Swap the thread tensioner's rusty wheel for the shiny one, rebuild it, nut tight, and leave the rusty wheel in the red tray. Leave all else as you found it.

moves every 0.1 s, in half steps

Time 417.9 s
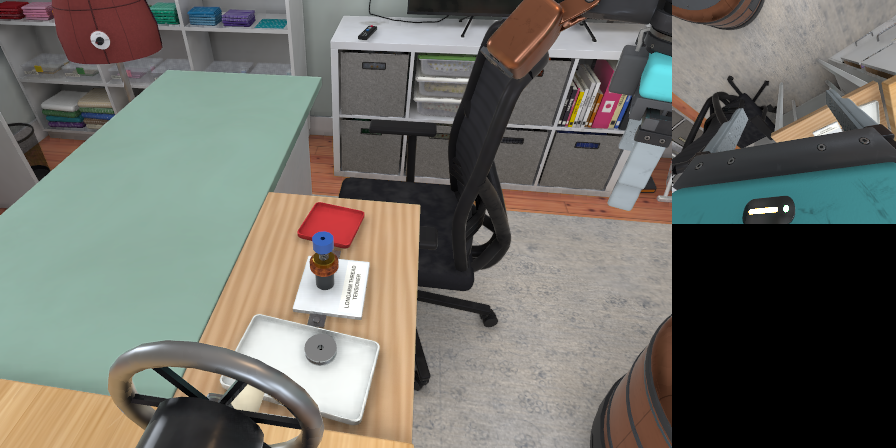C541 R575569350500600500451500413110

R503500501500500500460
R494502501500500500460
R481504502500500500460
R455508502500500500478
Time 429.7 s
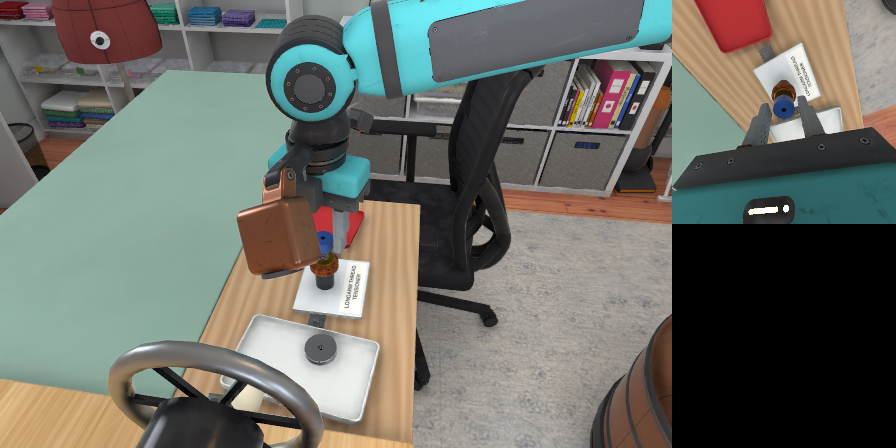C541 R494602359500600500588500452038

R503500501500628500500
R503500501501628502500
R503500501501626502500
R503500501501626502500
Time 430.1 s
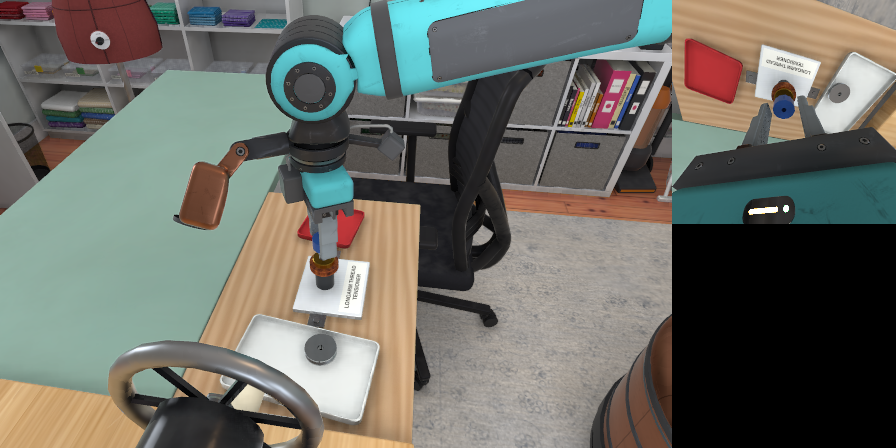C541 R493602359500600500523500403038

R503500501500626500500
R503500501500628500500
R502500499502628499500
R502500499502628499500
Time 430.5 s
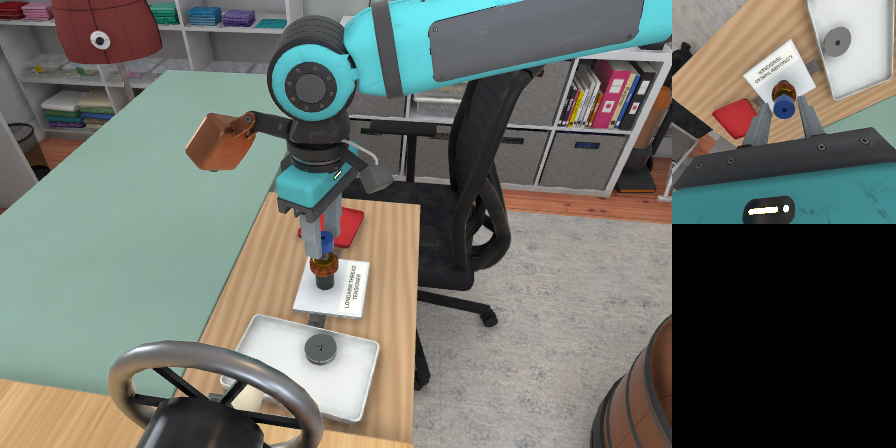C541 R494602359500600499443500418038

R502500499502626499500
R503500501500626500500
R503498501500628500500
R503498501500628500500
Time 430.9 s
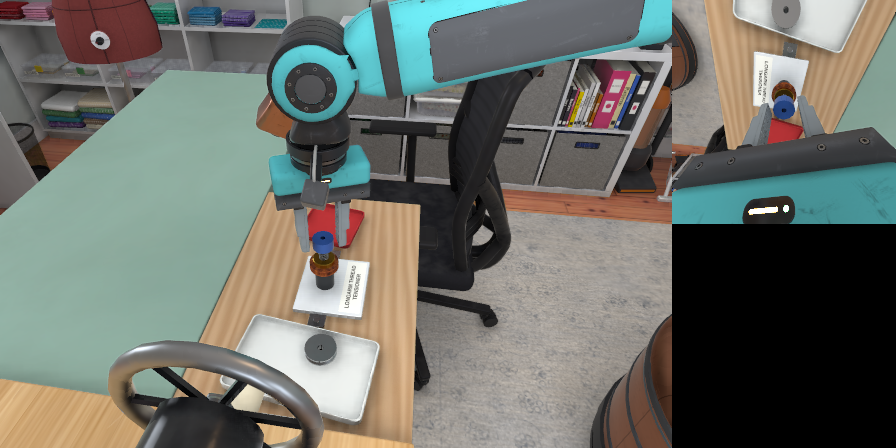C541 R493602359500600500401500488038

R503500501502628499500
R503500501502626499500
R502500499500626500500
R502500499500626500500
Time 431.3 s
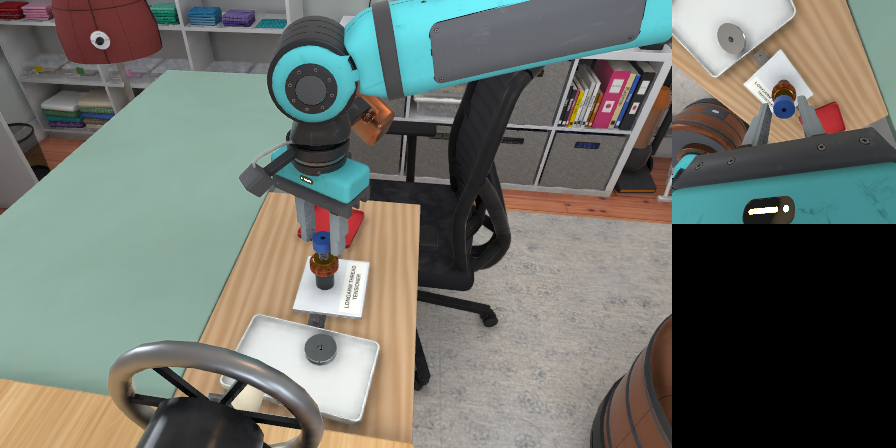C541 R493602359500600500424499565038

R503500501500628500500
R503500501499602498500
R503500501497558499500
hold
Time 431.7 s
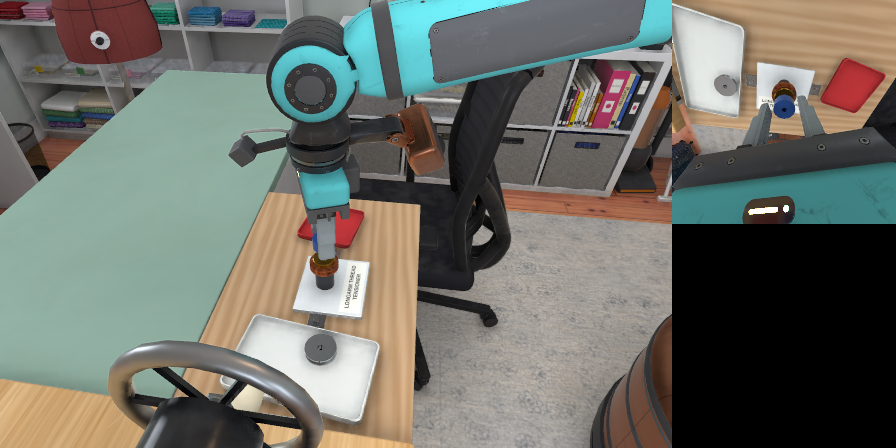C541 R494602359500600500478500598038

R503500501500502500500
hold
hold
R503500501500500500462
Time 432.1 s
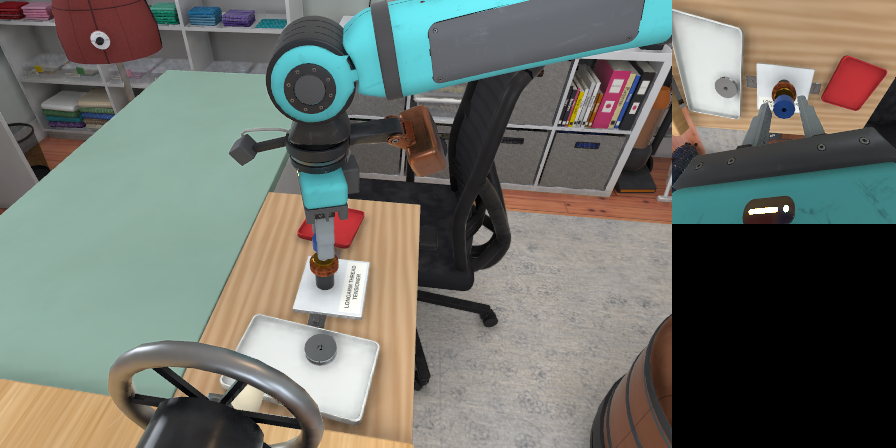C541 R494602359500600500482500598038

hold
hold
hold
R502500499500474500500
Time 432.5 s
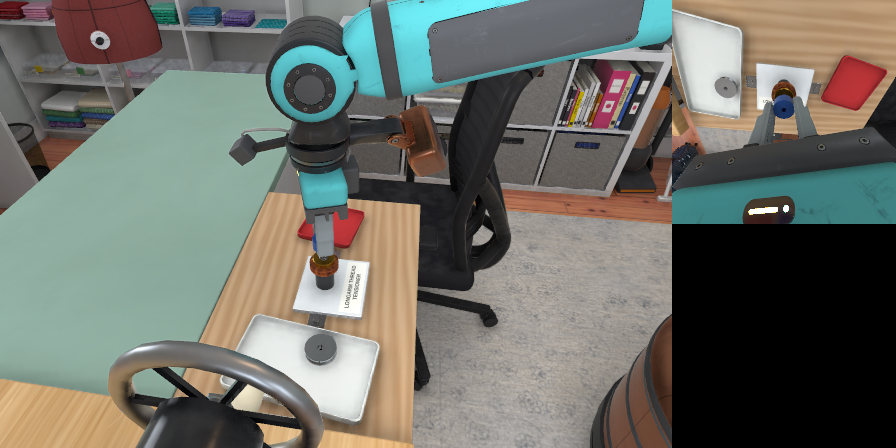C541 R494602359500600500482500598027

R502500499500430500500
R502500499500392500500
R502500499498376501500
R503500501498374501500
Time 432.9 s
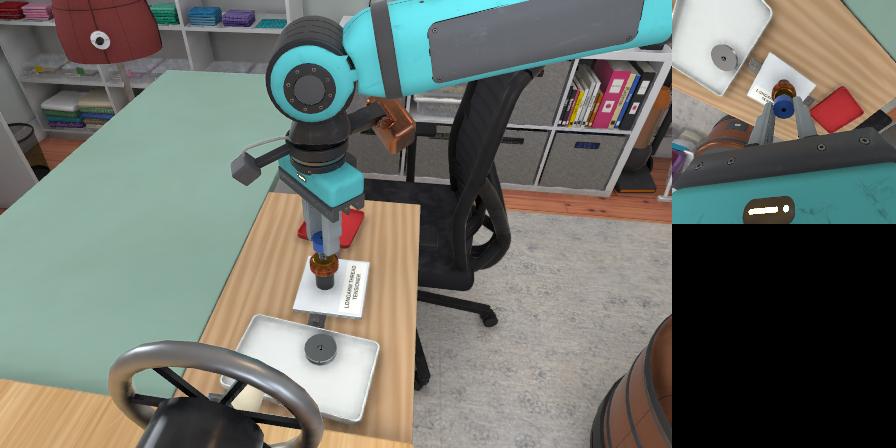C541 R494602359500600500430500572027

R503498501500374500500
R502498499500372500500
R502498499498372501500
R502498499498372501500
